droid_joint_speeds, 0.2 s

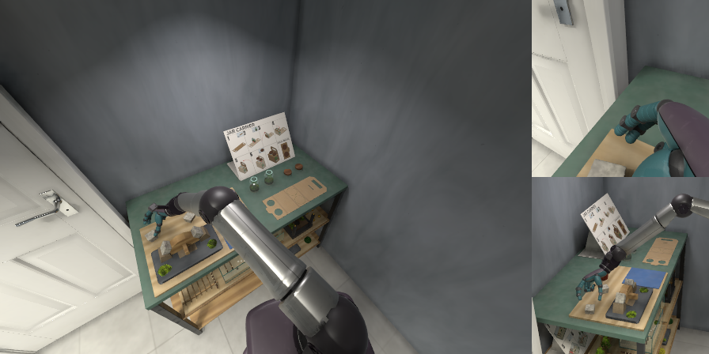R joints -38 77 2 51 77 30 -49, 541 572 78, -40 51 -76, 79 61 0, 71, tips 15 4 125, 24 90 126, 7 90 125, -10 40 66, -21 39 59. Torso joints 751. Camera 24 144 839, 70 -11 -71, -15 -99 0

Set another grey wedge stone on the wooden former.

[0.00, 0.06, 0.02, -0.03, 0.02, -0.02, -0.04, 0.27, 0.000, 0.010, 0.000, 0.000, -0.010, 0.002, 0.000, -0.013, 0.000, 0.000, 0.000, 0.000, 0.000, 0.000, 0.000, 0.000]
